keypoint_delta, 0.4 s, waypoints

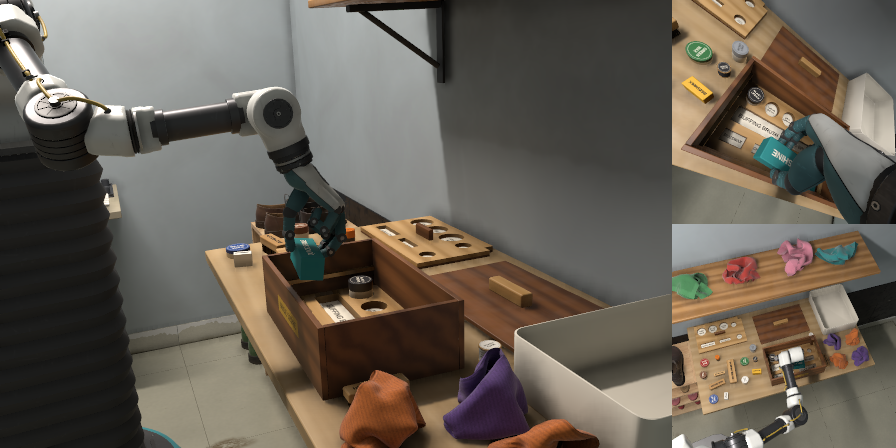R -66 322 1008, -31 95 -9, 93 32 20, 32, tips 15 23 124, 24 70 125, 6 70 125, -10 42 56, -22 42 51. Base. Camera 476, -2 27 96, 100 6 0

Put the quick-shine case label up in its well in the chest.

R500500500514504503486494497t501514497i499493499m500494498r500500500l501500500 B467439530
